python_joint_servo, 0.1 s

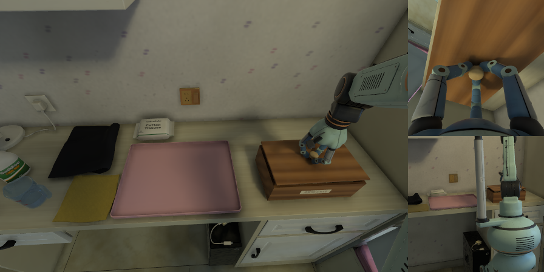R joints 22 14 101 5 56 -25, 424 -173 126, 1 0 -100, 100 0 1, 16, tips 0 -16 145, 13 8 145, -14 9 145. Torso joints 208. Base. Head -3 46. Camera 57 206 617, 70 -3 -72, -5 -100 0
arm.servo_j([0.390, 0.243, 1.758, 0.087, 0.972, -0.436])
arm.gripper.move(0.016)
arm.move_thumb(0.000, -0.016, 0.145)
arm.move_index(0.013, 0.008, 0.145)
arm.move_middle(-0.014, 0.009, 0.145)
torso.move(0.208)
base.move(0.000, 0.000, 0.000)
head.move(-0.049, 0.798)

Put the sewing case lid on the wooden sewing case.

arm.servo_j([0.390, 0.254, 1.755, 0.089, 0.975, -0.429])
arm.gripper.move(0.002)
arm.move_thumb(0.000, -0.004, 0.140)
arm.move_index(-0.003, 0.000, 0.136)
arm.move_middle(0.001, -0.001, 0.136)
